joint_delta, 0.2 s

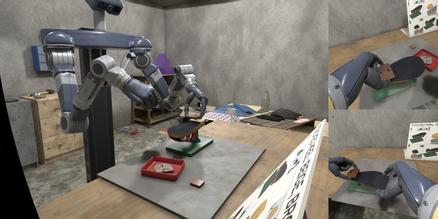R joints -3 35 -13 103 33 -88 35, 504 28 204, -10 63 -77, 99 16 0, 31, tips 14 15 124, 14 78 125, 6 45 63, -10 43 56, -22 42 51. L joints 64 38 -62 113 38 -80 45, 505 218 145, 15 -45 -88, -95 -31 0, 32, tips 15 -15 124, 15 -81 126, 6 -43 70, -10 -40 63, -21 -39 56. Torso joints 559. Base. Camera 1175 -406 361, -80 56 -21, 58 82 -1

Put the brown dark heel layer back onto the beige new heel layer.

R500500500500500500500485t502523496i503476495r500500500l500500500 L552499503492544510446485t501484498i502515499m500500498r500500498l501499498 B500500500
